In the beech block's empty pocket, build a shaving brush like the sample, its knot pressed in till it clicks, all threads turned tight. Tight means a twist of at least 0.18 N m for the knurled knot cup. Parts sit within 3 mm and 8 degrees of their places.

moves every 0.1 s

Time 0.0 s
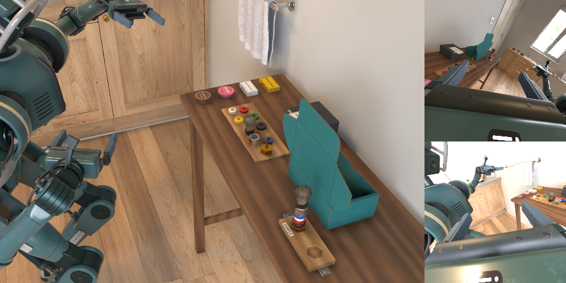C538 R429678481511507599599502489110e368726424 L451663597565506424427477436110e369702680

hold
R500498500 L500498500
R500495500e500495500 L500495500e500495500
R500490500e500489500 L500489500e500490500
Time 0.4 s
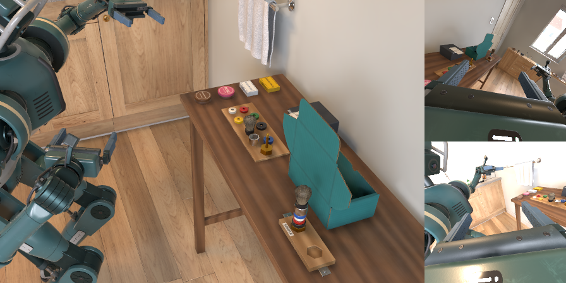C538 R429677481511507599599502489110e368726424 L451662597565506424427477436110e369701680

R500484500e499484501 L500484500e500484500
R500479500e500479500 L500480500e500479500
R500475500e501476499 L500475500e500475501
R500473500e502475498 L500472500e501472501
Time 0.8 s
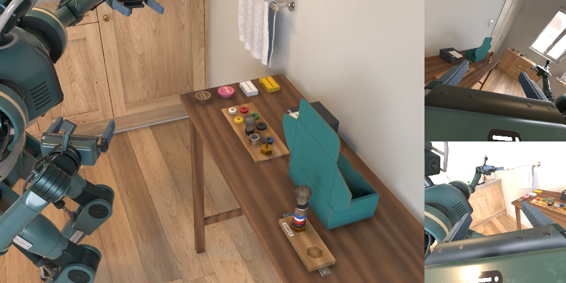C538 R429668481511507599599502489110e368717424 L451652597565506424427477436110e369693680

R500475500e501477499 L500475500e501475501
R500478500e500478500 L500478500e500478500
R500479500e500479500 L500480500e500480500
R500480500e500480500 L500480500e500480500
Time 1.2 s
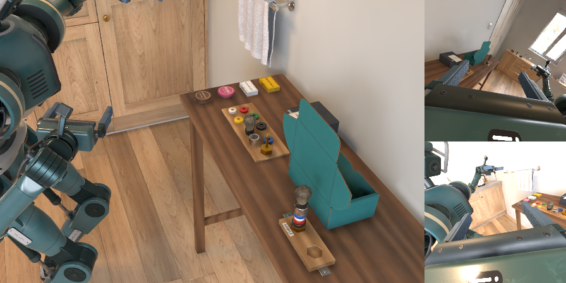C538 R429659481511507599599502489110e368708424 L451644597565506424427477436110e369683680

R500481500e500481500 L500481500e500481500
R500481500e500481501 L500481500e500481500
R500479500e500479500 L500479500e500479500
R500479500e500479500 L500479500e500479500
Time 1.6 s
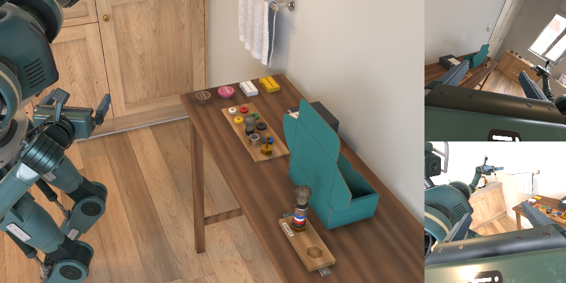C538 R429650481511507599599502489110e368700424 L451634597565506424427477436110e369674680

R500481500e500480500 L500480500e500481500
R500482500e500481501 L500482500e500482500
R500480500e500480500 L500481500e500480500
R500480500e500480500 L500480500e500480500
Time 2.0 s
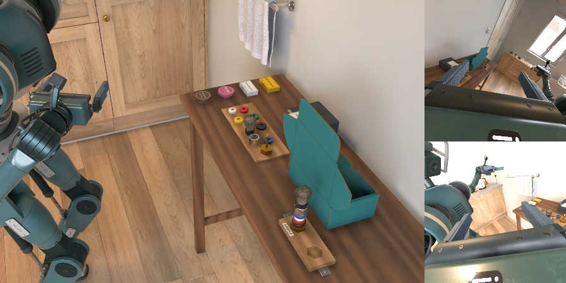C538 R429641481511507599599502489110e368691424 L451626597565506424427477436110e369666680

R500480500e500480500 L500480500e500480500
R500481500e500480501 L500481500e500481500
R500478500e500478500 L500478500e500478500
R500479500e500478500 L500478500e500479500
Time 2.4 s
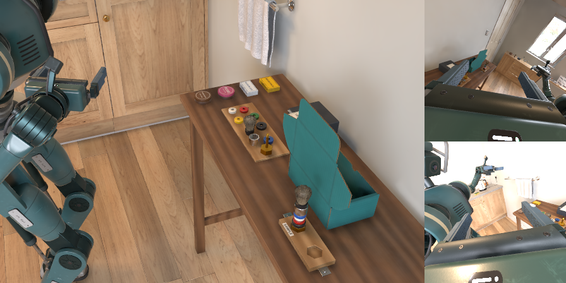C538 R429633481511507599599502489110e368683424 L451618597565506424427477436110e369658680

R500479500e500479500 L500479500e500479500
R500480500e500480500 L500480500e500480500
R500482500e500481501 L500482500e500482500
R500486500e498484503 L500486500e499487498
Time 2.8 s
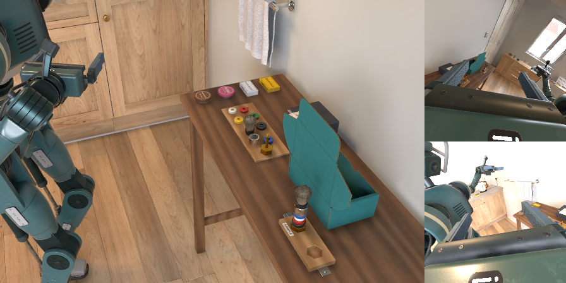C538 R429625481511507599599502489110e368674424 L451610597565506424427477436110e369649680

R500492500 L500493500
hold
R500500500
hold
hold
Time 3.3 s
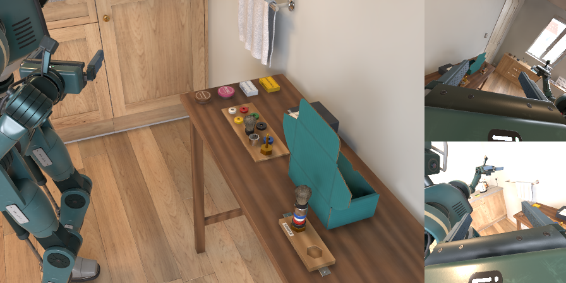C538 R429624481511507599599502489110e368672424 L451609597565506424427477436110e369648680

hold
B502499503
B511495512
B524490527
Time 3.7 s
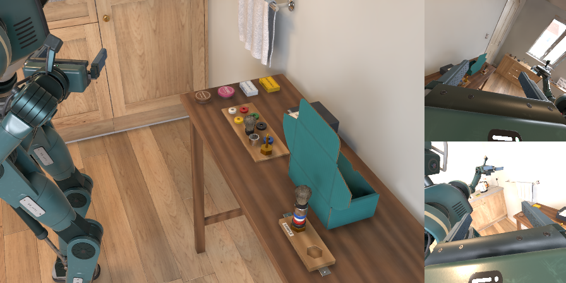C538 R432623482509507599600501491110e371672424 L451608598566506425428478434110e369648679

B537485542
B548481554
B555478562
B559477566
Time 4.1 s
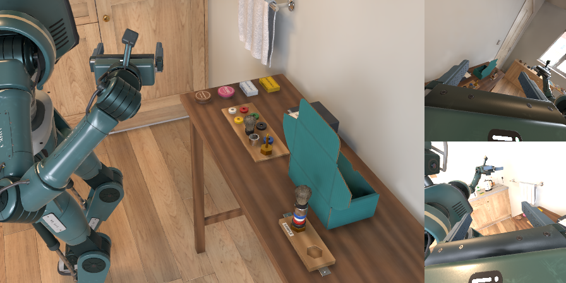C538 R463624488493507600600502507110e407672421 L463609605577506437439477424110e368648673

B559478567
B556479563
B549481556
B539484544
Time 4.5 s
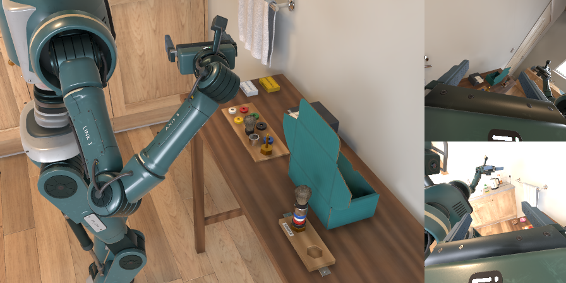C538 R495624500476507597597502524110e452672425 L474609616587507451454477414110e368648666

B527489531
B513495515
hold
hold
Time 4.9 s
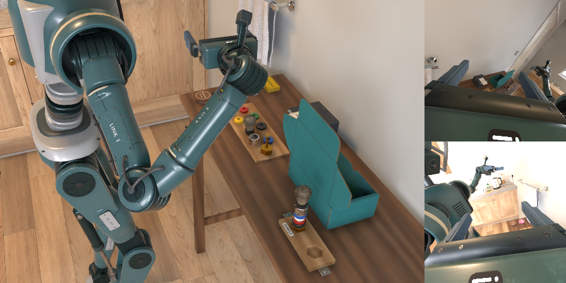C538 R501624504472507596596502528110e467672428 L476609619589506455457477413110e368648664

hold
hold
hold
hold
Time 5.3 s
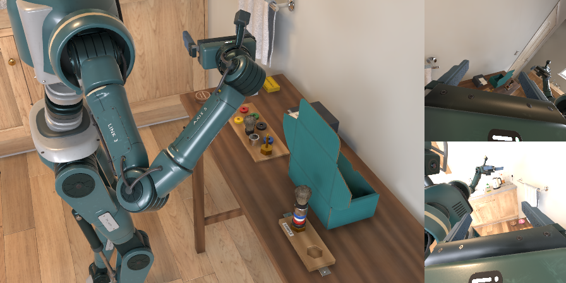C538 R501624504472507596596502528110e466672428 L476609619589506455457477413110e368648664

R503505503500501500460
R507512507499502501460
R511523511495507502460
R514532512491511503460
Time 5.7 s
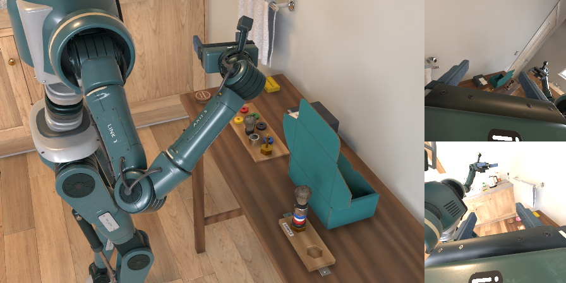C538 R504631507478511597598505521082e465673428 L476609619589506455457477413110e368648664

R515537513490514503460
R516539513489515503460
R516540513489516503467
R516540512489516503500
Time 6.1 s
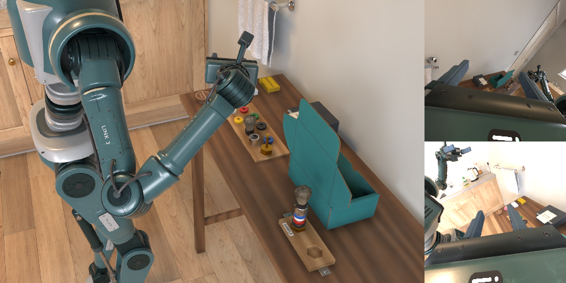C538 R511647513498525597599511499046e458675427 L476609619589506455457477413110e368648664

R516541512489516504500
R516541512489516504500
R516540512489516504500
R516540511488516504500
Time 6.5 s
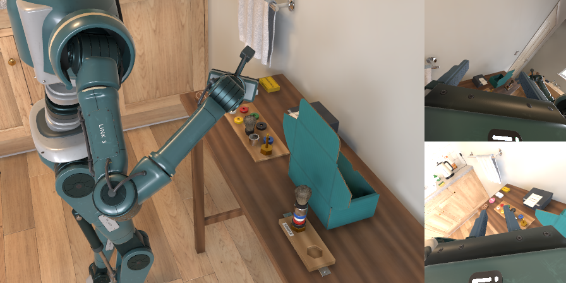C538 R517664518518540590596514475036e454673424 L476609619589506455457477413110e368648664

R515540511488515504500
R515541511489515503500
R515540510489516503500
R515540509489516504500
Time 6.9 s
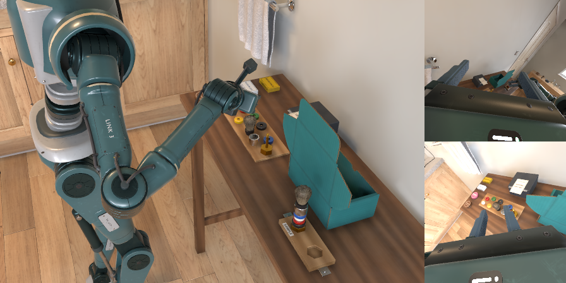C538 R523681522534555577587513452036e458668422 L476609619589506455457477413110e368648664

R516540509489516504500
R516541508489516503500
R515540508489516503500
R514540508489516504500
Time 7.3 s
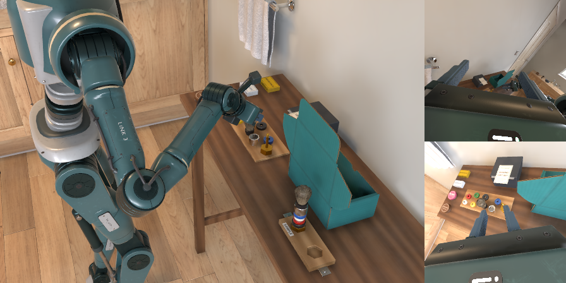C538 R530697526546567558574508433036e464676430 L476609619589506455457477413110e368648664

R514539508488516504500
R514539509489516503500
R513538509492512502500
R511537509495508502500
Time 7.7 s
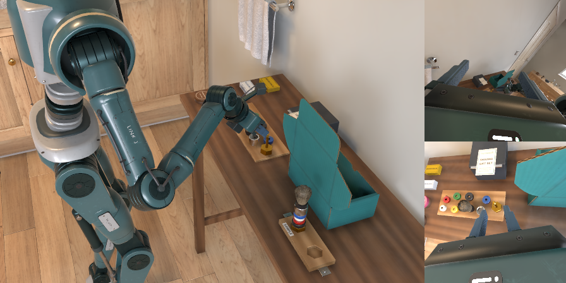C538 R535713530552576539559501419036e467689445 L476609619589506455457477413110e368648664

R509529506
R507520504499501500500
R504511502
hold
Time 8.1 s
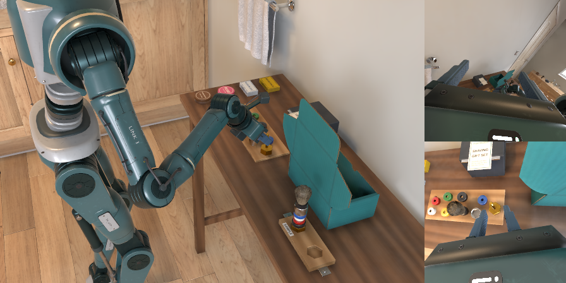C538 R538721532553576537558500418036e466692449 L476609619589506455457477413110e368648664

hold
hold
hold
R503504503
R507509508
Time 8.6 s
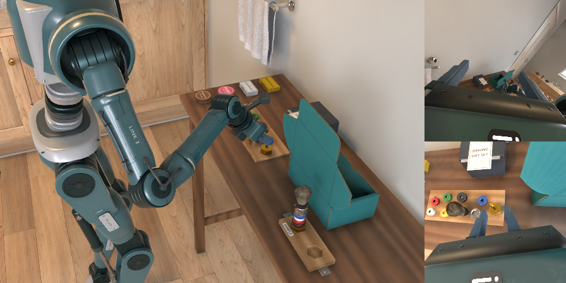C538 R538722533553576537558500418036e467692450 L476609619589506455457477413110e368648664

R510514511
R512517512
R511516510
R509512507
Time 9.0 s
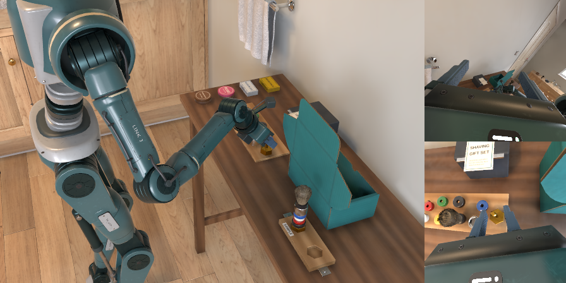C538 R543728537553576537558500419036e468694456 L476609619589506455457477413110e368648664

R505507503
hold
hold
R500499500500500500464
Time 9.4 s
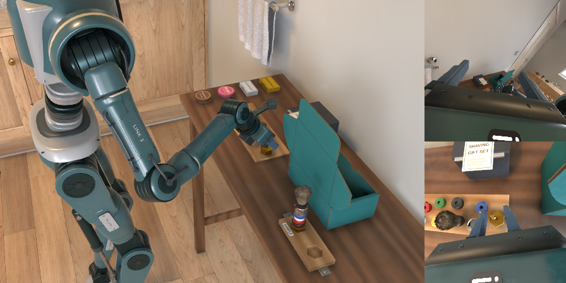C538 R544729538553576537558500419036e469695457 L476609619589506455457477413110e368648664

hold
hold
hold
hold
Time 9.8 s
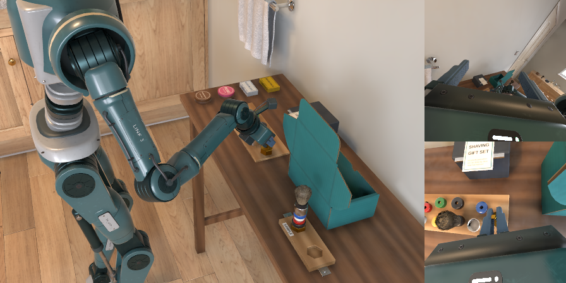C538 R544729538553576537558500419007e469695457 L476609619589506455457477413110e368648664

hold
R500499500
R500492500
R499484496
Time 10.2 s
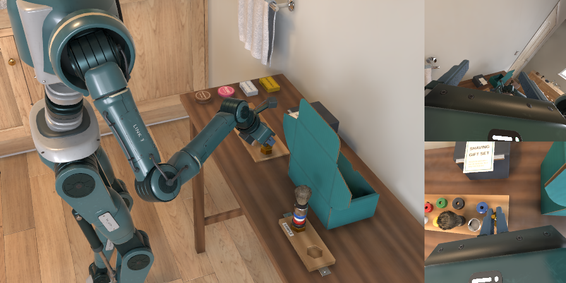C538 R544728538553577537558500419007e469695457 L476609619589506455457477413110e368648664

R497481480
R495485462
R493492449500499500500
R493497443
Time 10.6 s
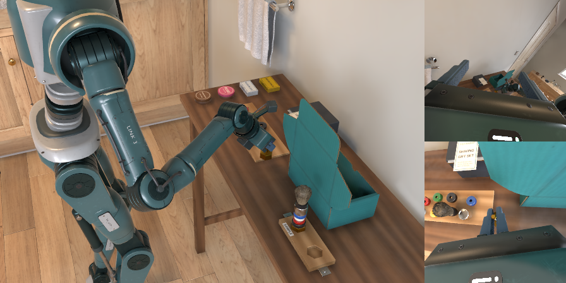C538 R541722521552577538558500419007e466688444 L476609619589506455457477413110e368648664

R494499442
R495500442500499500500
R496500443
R498500442
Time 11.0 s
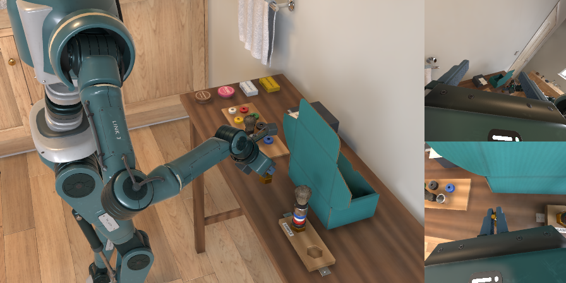C538 R540722497552576538559500419007e459672425 L476609619589506455457477413110e368648664

R499500443
R500500443499499500500e488454476
R502500443e486466484
R505500442500499500500e485478490
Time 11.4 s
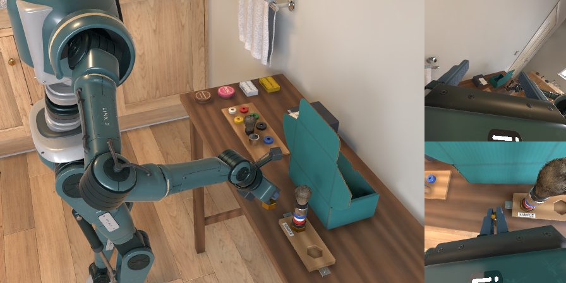C538 R540722476551577538560500420007e454653414 L476609619589506455457477413110e368648664

R511499443e484496496
R518500446e490506500
R530500455500499499500e510508504
R540501463e526506507
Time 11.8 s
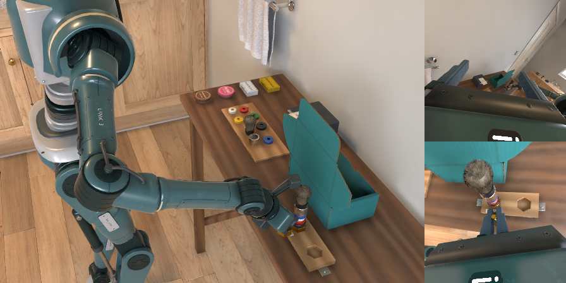C538 R550723452551576539561500420007e451653414 L476609619589506455457477413110e368648664

R543500473e534509511
R540501480500500500500
R528506488
R515511494
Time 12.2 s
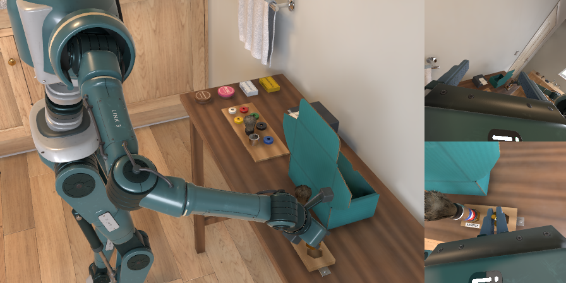C538 R564724444551577539561500421007e463658419 L476609619589506455457477413110e368648664

R505510498
hold
hold
hold
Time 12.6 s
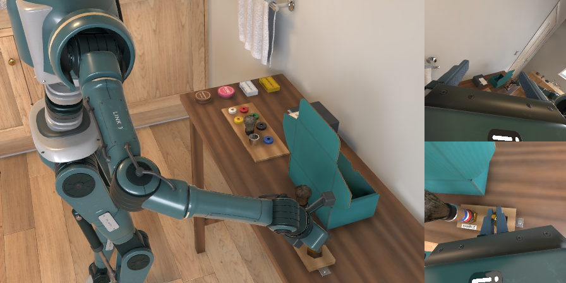C538 R564726444551577539561500421007e464661421 L476609619589506455457477413110e368648664

R501501498
R501503495
R500504496
R500505498
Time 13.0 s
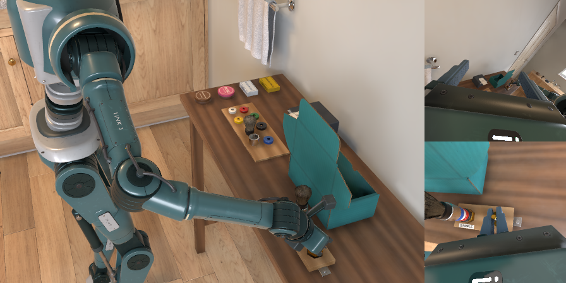C538 R565727443551577539561500421007e464662421 L476609619589506455457477413110e368648664

R500506500
R500507500
R500506500
R500504500
